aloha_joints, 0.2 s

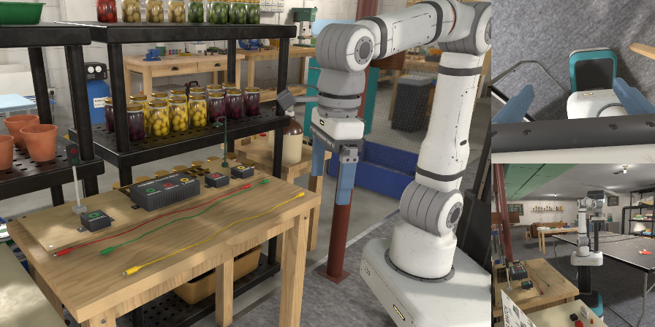R joints -26 -5 105 0 80 26, 394 166 321, 0 0 -100, 0 -100 0, 110. Torso joints 421. Base. Camera 656 766 592, -18 -92 -35, -98 18 3
[-0.459, -0.085, 1.838, -0.002, 1.388, 0.460, 1.00, 0.421, 0.000, 0.000, 0.000]

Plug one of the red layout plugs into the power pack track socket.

[-0.455, -0.084, 1.835, -0.001, 1.390, 0.456, 1.00, 0.421, 0.032, 0.000, -0.014]
